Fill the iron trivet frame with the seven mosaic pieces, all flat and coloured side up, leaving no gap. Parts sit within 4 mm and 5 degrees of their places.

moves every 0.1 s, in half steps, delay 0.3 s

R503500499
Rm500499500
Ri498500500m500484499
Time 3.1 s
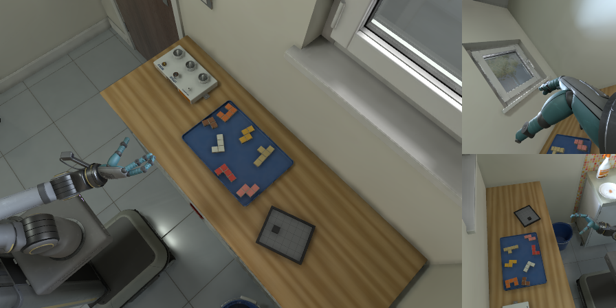C569 R439683323560497580577475441081t513490603i518589604m503590605e324682263

Ri496500500m500463488
Ri496500500m501452468
Ri497500500m502463463
Rm502482471
R502500501m501495487
Rm500498494
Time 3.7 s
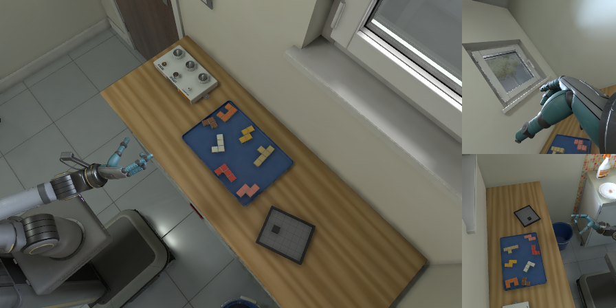C569 R439683323560497580577475441063t513490603i514589604m504541579e324682263

Rm500500496
R502500504499498502500
R504502521500492504500
R503502549498482511500
R501506583496470518500
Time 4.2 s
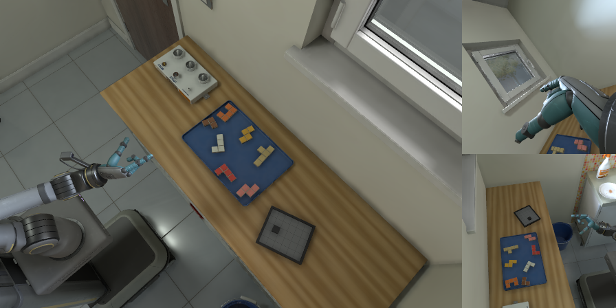C569 R439683323560497580577475441061t513489603i513589604m505537563e324682263

R494512618490458529500e547482507
R486522646484448537500e562478514
R473534664476442547500e573476523
R461548673468444553500e584476532
R448562667457450558500e588480544
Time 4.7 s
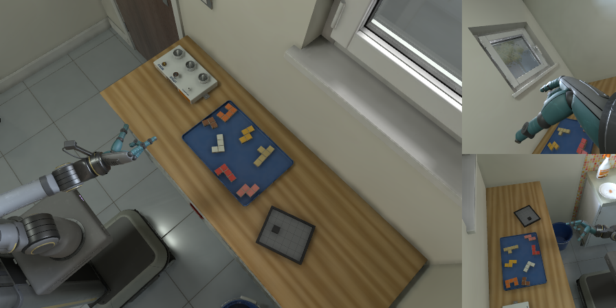C569 R437685341541508591591486461061t513489603i513589604m505537563e331679264

R440574656446460558500e589486561
R436582636436472555500e584494577
R437582611430488546500
R442576584427506535500
R449562560428520522500e544516604
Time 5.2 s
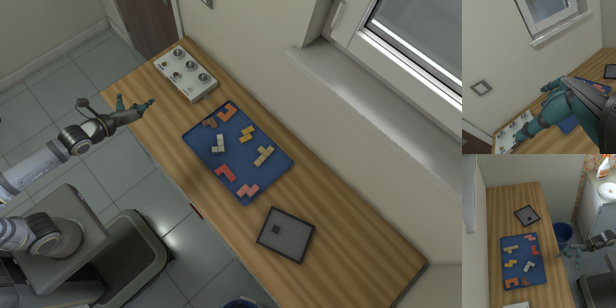C569 R425699375499545589598518492061t513489603i513589604m505537563e349675274

R455546543433532506500e527524605
R459526529440540494500e509528604
R459508517451544484500e498532595
R460494511463544480500
R462488505471540478500
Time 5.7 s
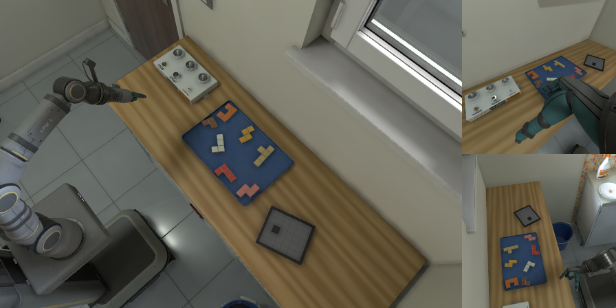C569 R414712387499581558592524468061t513489603i513589604m505537563e358678295

R466486503480534479500
R474486501487526483500
R485490498
hold
hold
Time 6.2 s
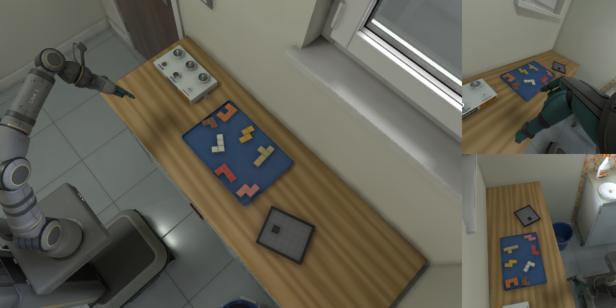C569 R407711388524590537581502442061t513489603i513589604m505537563e355684309

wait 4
R504498498
hold
hold
hold
R503500499
B503497500
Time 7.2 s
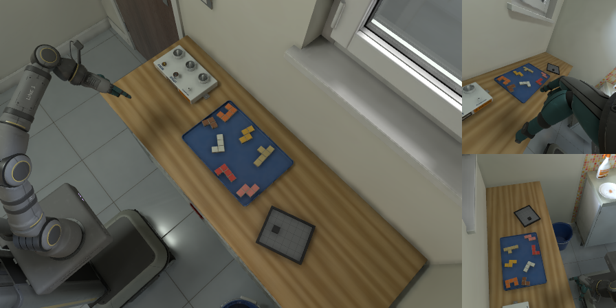C569 R407710388527589536580500439061t513489603i513589604m505537563e355685310

B509490500
B518482500
B526474500
B532468500
B537462499
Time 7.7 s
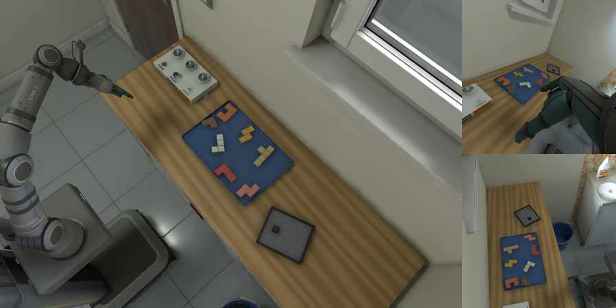C569 R412710387527589536580500439061t513489603i513589604m505537563e360685310

B542457499
B546454499
B547453500
B547452500
B546453500
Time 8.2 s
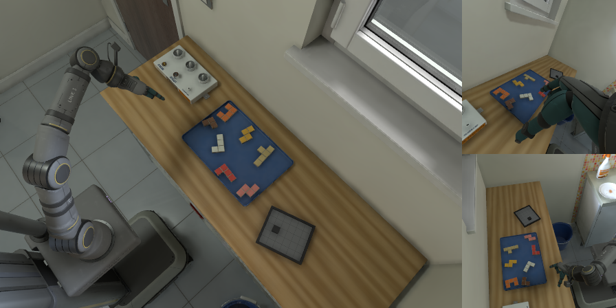C569 R442710386527589536579500439061t513489603i513589604m505537563e390685308

B544456499
B540460499
B535465499
B528471500
B521479500
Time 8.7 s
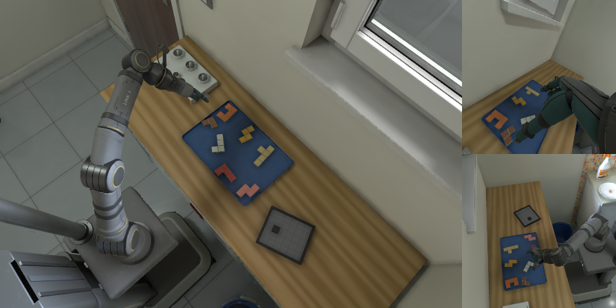C569 R476710384527590535579500439061t513489603i513589604m505537563e424685306

B513487500
B506494500
hold
hold
hold
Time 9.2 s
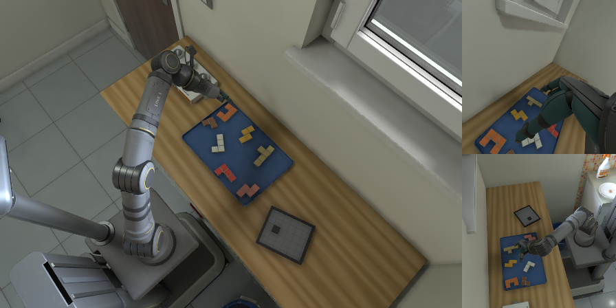C569 R491710383527590535579500439061t513489603i513589604m505537563e438685306

hold
hold
R501506498e500508500
R501520498e500520500
R503536499e500538500
R503552499e500548500
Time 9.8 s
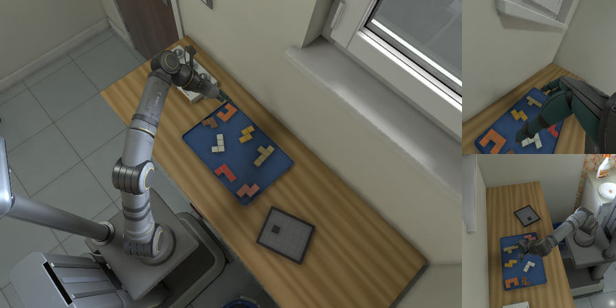C569 R490710383527589535579500439061t513489603i513589604m505537563e438685306

R503566499e499552497
R501564498e499552497
R501558498e499552497
R501552498e500554500
R501554498e500554500
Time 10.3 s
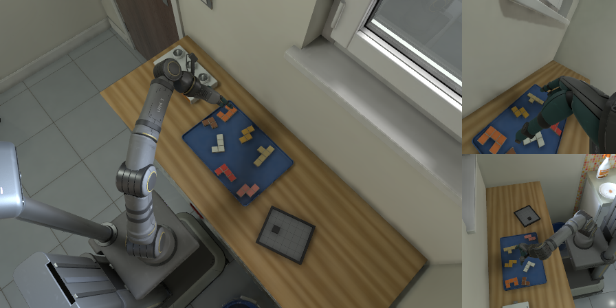C569 R490721383527589536579500439061t513489603i513589604m505537563e438694305

R503552499e500554500
R503550499e500554500
R503550499e500554500
R501552498e500554500
R501550498e500554500
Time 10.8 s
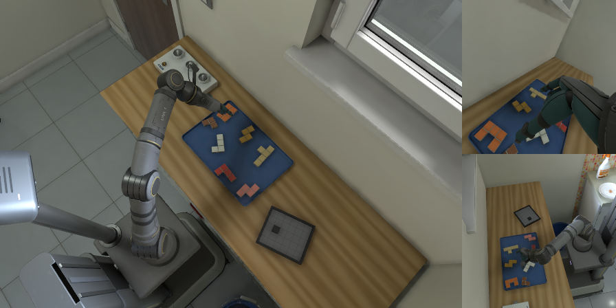C569 R490732383527589536579500439061t513489603i513589604m505537563e438705305

R501540498e501556503
R503524499e501540503
R503512499
hold
hold
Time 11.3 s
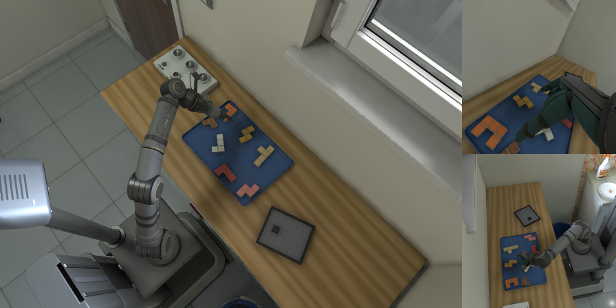C569 R490742383527590535579500439061t513489603i513589604m505537563e438716306

hold
R519512493500506500500t500501500i500499500
R539526486500514500500t500506501i499494501
R564548480500522500500t500510499i499489497
R579564478500528500500t500512495i500488494
R585578476500532500500t500508494i500494494
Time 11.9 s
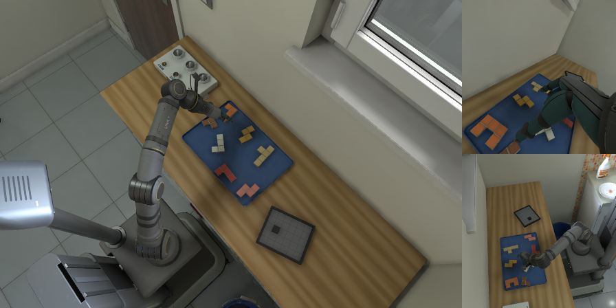C569 R491743383528589535578500438060t513490603i513588604m505537563e438717306

R582586480500532500500t500504494i500497494
R573594488500532500500t500503496i500500499
R564598495500532500500t500505500i500494499m500500499
R548590501500528500500t500501498i500499499
R532576505500520500500t500503499i500497499
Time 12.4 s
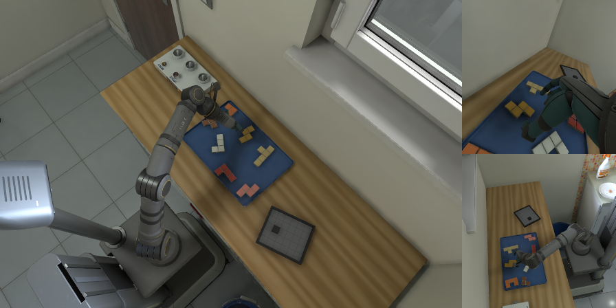C569 R507757379534590529564500423040t513503598i513575598m505537563e444722312

R517548503500512500500t500506499i501495500m500500498
Rt500508499i501492499m500500497
Rt500498499i500503499m500500501
Rt500495499
hold
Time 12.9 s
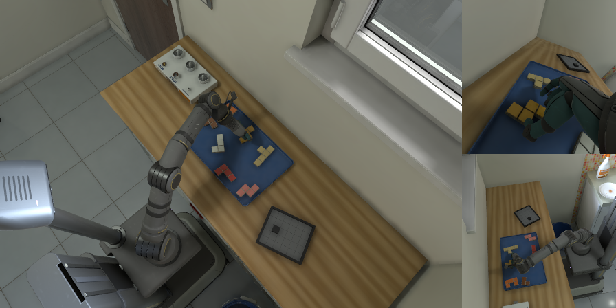C569 R515773379538590522551500414032t513509596i513570597m505537561e448730319

hold
hold
hold
R506512501
R511522505
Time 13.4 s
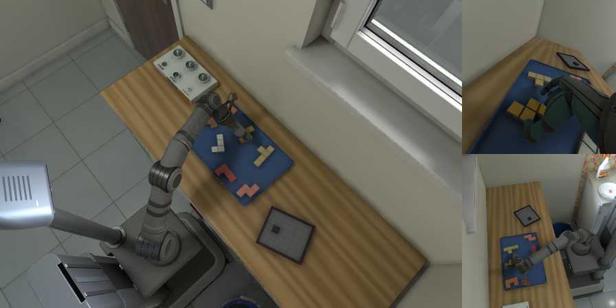C569 R515774379538590522551500414037t513505595i513574596m505537562e448730319

R511530505
R505526503
R502518501
hold
hold
R501500498
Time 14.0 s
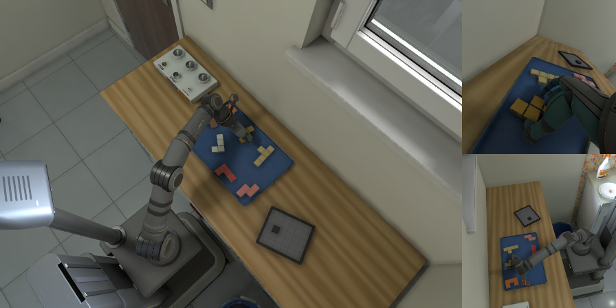C569 R516778380538590522551500414037t513505595i513574596m505537563e449732320

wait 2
Rt500504496i500495495
hold
Rt500504496i500495496
Rt500504498i500496499
Rt500504499i500495500
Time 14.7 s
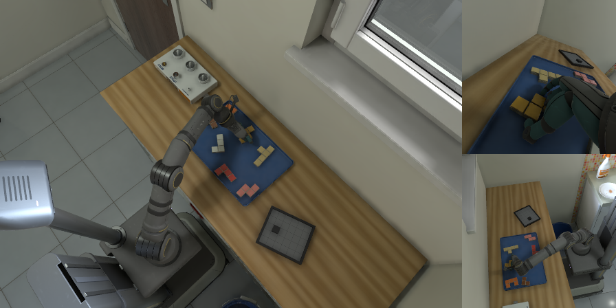C569 R516779380538590522551500414034t513507594i513571594m505537563e448732320

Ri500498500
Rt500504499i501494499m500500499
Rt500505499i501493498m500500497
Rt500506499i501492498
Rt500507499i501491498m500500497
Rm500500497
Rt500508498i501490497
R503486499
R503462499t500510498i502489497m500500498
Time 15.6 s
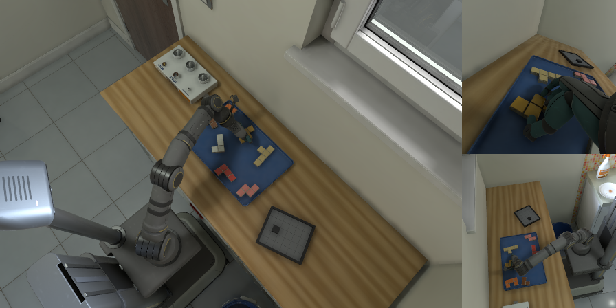C569 R516779380538590522551500414029t513511591i513568592m505537559e448732320

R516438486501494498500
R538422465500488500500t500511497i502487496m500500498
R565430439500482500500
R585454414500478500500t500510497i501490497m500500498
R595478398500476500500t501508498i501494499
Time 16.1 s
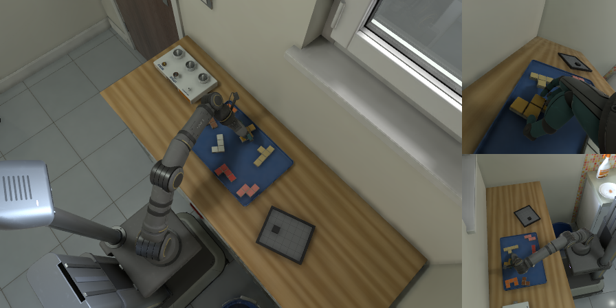C569 R518771378538589524553500415023t513514591i514563591m505537556e449729318

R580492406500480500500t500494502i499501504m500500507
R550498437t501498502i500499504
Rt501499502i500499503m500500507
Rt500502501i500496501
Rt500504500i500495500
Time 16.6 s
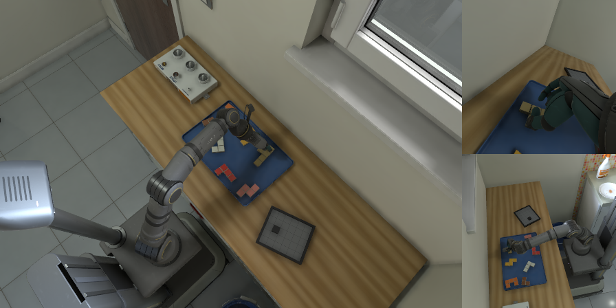C569 R534765361534590529564500423012t514520590i515554591m505536560e451719305

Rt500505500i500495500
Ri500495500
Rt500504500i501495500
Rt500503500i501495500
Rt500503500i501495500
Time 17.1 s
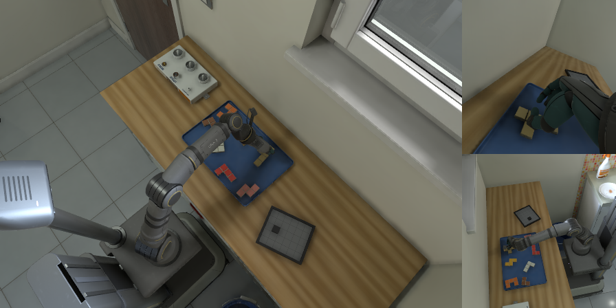C569 R535765360534590529565500424004t515526591i515548592m505537562e451719304

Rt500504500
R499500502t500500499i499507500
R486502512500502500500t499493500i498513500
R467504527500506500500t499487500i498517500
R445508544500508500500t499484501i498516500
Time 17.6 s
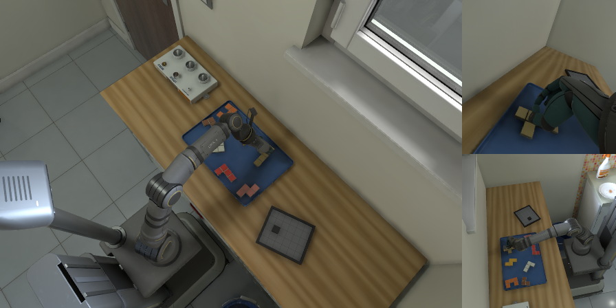C569 R535765360534590529565500424000t515530591i516543592m505537562e451719305

R428512557500512500500t499482504i498519503
R420520566500512500500i498515504
R422526567500514500500t499491503i499510503
R443534555502512501500
R465538538
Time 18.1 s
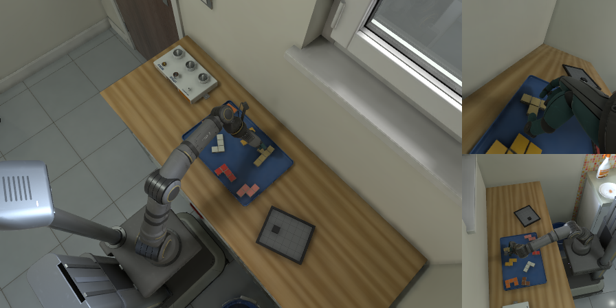C569 R524767369536589527560500420031t513510594i513570595m505537562e448721310

R487530518500504500500
R496516507500502500500
hold
hold
hold
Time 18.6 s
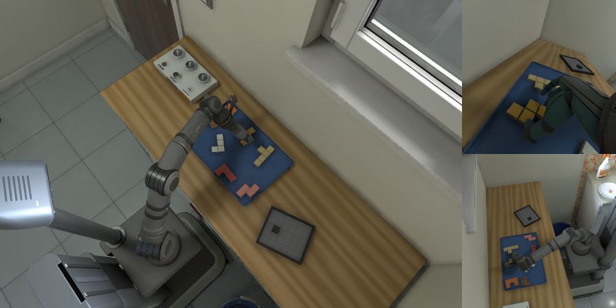C569 R516773377537589525555500417037t513505595i513574596m505537562e447726316

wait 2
R505512503
R510524506499500502500
R510530506
R506528501
R503518499
hold
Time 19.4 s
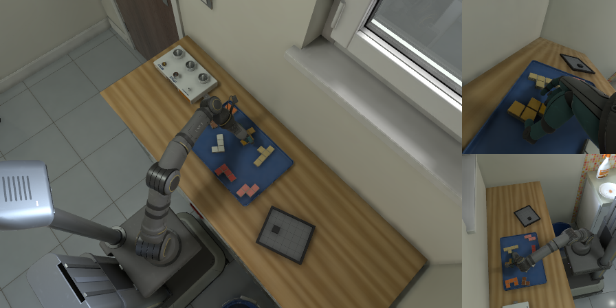C569 R517776377537590524555500417037t513505595i513574596m505537562e448728317

hold
hold
R500500500
hold
Rt500505496i500495496
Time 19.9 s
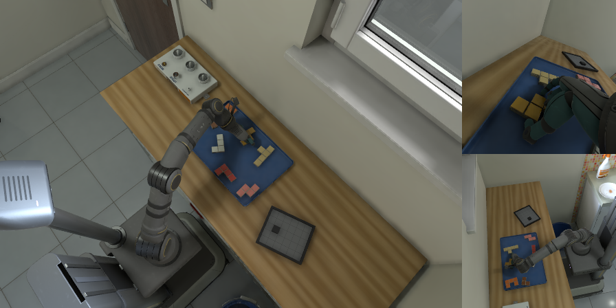C569 R517779378537590524555500417037t513505595i513574596m505537562e448728318

hold
Ri500495496
Rt500504498i500496498
Rt500501500i500499500
Rt500503500i500497500m500500499
Rt501505499i501495499m500500498
Rm500500497
Ri501495499
Rt500506499i501494499m500500498
R501486498i501493499m500500498
